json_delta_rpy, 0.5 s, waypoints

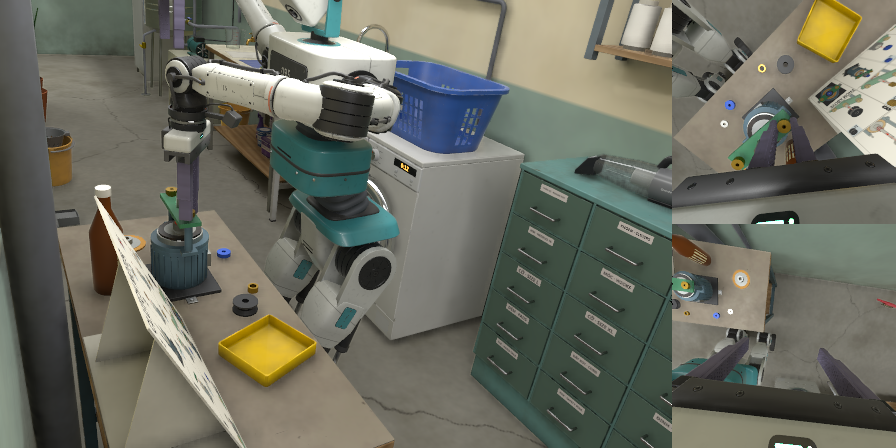R 340 -278 1206, 0 0 -100, 0 -100 0, 128. L 433 216 964, 0 0 -100, 54 84 0, 24. Base. Camera 699 1192 1432, -47 -77 -43, -87 48 11

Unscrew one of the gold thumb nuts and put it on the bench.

{"right": {"position": {"x": 0.0, "y": -0.1, "z": -0.1}}, "left": {"position": {"x": 0.0, "y": 0.2, "z": -0.1}, "rotation": {"roll": 0.0, "pitch": 0.0, "yaw": 0.9}, "grip": 0.00}}
